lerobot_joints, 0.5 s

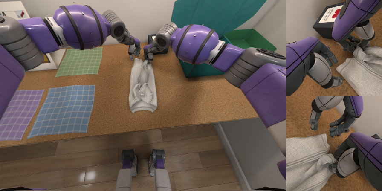R joints 100 25 -80 78 57 -56 26, 628 -34 18, -6 -3 -100, 87 49 -6, 1, tips 16 42 122, 21 58 125, 4 56 124, -13 53 122. L joints 115 26 -98 74 74 -47 23, 646 52 45, -6 3 -100, -85 52 7, 36, tips 15 -22 124, 21 -72 125, 4 -73 125, -13 -73 121. Torso joints 362. Base. Head 0 62. Camera 170 0 442, 47 0 -88, 0 -100 0
{"right_j1.pos": 100.2, "right_j2.pos": 25.2, "right_j3.pos": -79.7, "right_j4.pos": 77.7, "right_j5.pos": 57.3, "right_j6.pos": -56.3, "right_j7.pos": 26.2, "right_grip.pos": 1, "right_thumb_x.pos": 15.9, "right_thumb_y.pos": 41.7, "right_thumb_z.pos": 122.0, "right_index_x.pos": 21.0, "right_index_y.pos": 58.5, "right_index_z.pos": 124.9, "right_middle_x.pos": 4.3, "right_middle_y.pos": 56.4, "right_middle_z.pos": 124.1, "right_ring_x.pos": -12.9, "right_ring_y.pos": 53.5, "right_ring_z.pos": 121.5, "left_j1.pos": 114.5, "left_j2.pos": 26.2, "left_j3.pos": -97.5, "left_j4.pos": 74.1, "left_j5.pos": 74.4, "left_j6.pos": -47.2, "left_j7.pos": 23.4, "left_grip.pos": 37, "left_thumb_x.pos": 14.7, "left_thumb_y.pos": -21.5, "left_thumb_z.pos": 124.1, "left_index_x.pos": 21.1, "left_index_y.pos": -72.3, "left_index_z.pos": 125.1, "left_middle_x.pos": 4.2, "left_middle_y.pos": -72.6, "left_middle_z.pos": 125.2, "left_ring_x.pos": -12.5, "left_ring_y.pos": -72.6, "left_ring_z.pos": 121.4, "t1.pos": 362.1, "forward.pos": 0.0, "left.pos": 0.0, "turn_left.pos": 0.0, "pan.pos": 0.0, "tilt.pos": 62.1}

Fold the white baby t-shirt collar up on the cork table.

{"right_j1.pos": 100.3, "right_j2.pos": 25.7, "right_j3.pos": -79.5, "right_j4.pos": 78.1, "right_j5.pos": 57.6, "right_j6.pos": -56.5, "right_j7.pos": 25.9, "right_grip.pos": 0, "right_thumb_x.pos": 16.7, "right_thumb_y.pos": 48.6, "right_thumb_z.pos": 119.9, "right_index_x.pos": 20.3, "right_index_y.pos": 50.9, "right_index_z.pos": 122.1, "right_middle_x.pos": 4.6, "right_middle_y.pos": 55.1, "right_middle_z.pos": 123.9, "right_ring_x.pos": -12.9, "right_ring_y.pos": 53.4, "right_ring_z.pos": 121.5, "left_j1.pos": 111.8, "left_j2.pos": 25.1, "left_j3.pos": -97.8, "left_j4.pos": 72.1, "left_j5.pos": 72.6, "left_j6.pos": -45.0, "left_j7.pos": 23.4, "left_grip.pos": 37, "left_thumb_x.pos": 14.9, "left_thumb_y.pos": -22.0, "left_thumb_z.pos": 124.2, "left_index_x.pos": 21.1, "left_index_y.pos": -71.6, "left_index_z.pos": 125.1, "left_middle_x.pos": 4.2, "left_middle_y.pos": -72.7, "left_middle_z.pos": 125.1, "left_ring_x.pos": -12.5, "left_ring_y.pos": -72.4, "left_ring_z.pos": 121.3, "t1.pos": 362.2, "forward.pos": 0.0, "left.pos": -0.2, "turn_left.pos": 0.0, "pan.pos": 0.1, "tilt.pos": 62.0}
